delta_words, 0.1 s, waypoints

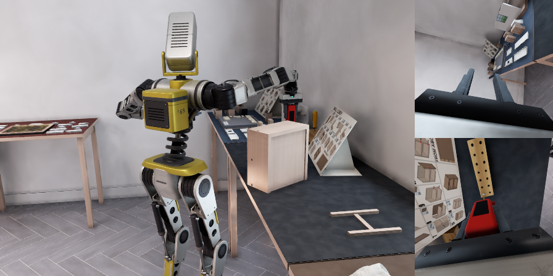R 426 393 1910, 0 100 1, -99 0 -11, 42. L -61 369 2096, 54 0 84, 0 100 -1, 44. Base. Camera 1432, -1 25 97, 100 3 0

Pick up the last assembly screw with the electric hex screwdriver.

R right 2 down 7 away 1 tipaway 0 close 10 L left 1 tipaway 0 B501500500
